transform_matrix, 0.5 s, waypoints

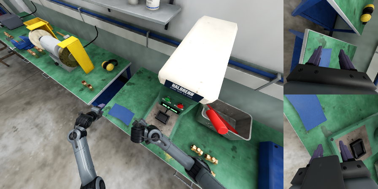R 385 13 131, 45 -3 -89, 63 -69 34, 55. L 512 322 98, 69 -12 -72, 66 -32 68, 55. Base. Head 0 60. Camera 227 0 822, 50 0 -87, 0 -100 0
right matrix: 0.632 0.633 0.448 0.385 0.718 -0.695 -0.032 0.013 0.291 0.342 -0.893 0.131; gripper: 0.055
left matrix: 0.310 0.655 0.689 0.512 0.940 -0.320 -0.119 0.322 0.142 0.684 -0.715 0.098; gripper: 0.055
base: 0.000 0.000 0.000
head: -0.001 1.048

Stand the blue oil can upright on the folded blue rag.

left matrix: 0.310 0.655 0.689 0.512 0.940 -0.320 -0.119 0.321 0.142 0.684 -0.715 0.098
base: -0.010 -0.012 0.002
head: 0.001 1.048
